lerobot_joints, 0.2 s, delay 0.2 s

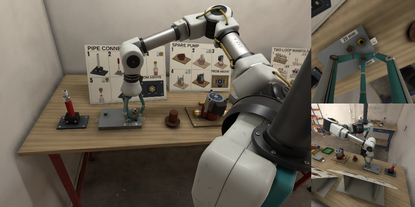R joints 124 35 -124 105 -72 68 68, 494 -96 32, 0 0 -100, -99 14 0, 17, tips 0 -15 199, 13 7 199, -12 7 199. Torso joints 273. Camera 52 263 547, 52 -61 -60, -72 -69 9
{"j1.pos": 123.6, "j2.pos": 35.0, "j3.pos": -124.3, "j4.pos": 105.3, "j5.pos": -72.0, "j6.pos": 68.1, "j7.pos": 67.8, "grip.pos": 9, "thumb_x.pos": 0.0, "thumb_y.pos": -15.3, "thumb_z.pos": 198.7, "index_x.pos": 12.7, "index_y.pos": 7.3, "index_z.pos": 199.0, "middle_x.pos": -12.2, "middle_y.pos": 7.0, "middle_z.pos": 199.1, "t1.pos": 272.9}

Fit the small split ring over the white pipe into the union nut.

{"j1.pos": 126.4, "j2.pos": 35.2, "j3.pos": -122.0, "j4.pos": 104.2, "j5.pos": -68.8, "j6.pos": 72.0, "j7.pos": 66.5, "grip.pos": 1, "thumb_x.pos": 0.0, "thumb_y.pos": -12.4, "thumb_z.pos": 197.8, "index_x.pos": 8.5, "index_y.pos": 4.9, "index_z.pos": 197.5, "middle_x.pos": -8.1, "middle_y.pos": 4.5, "middle_z.pos": 197.6, "t1.pos": 272.9}
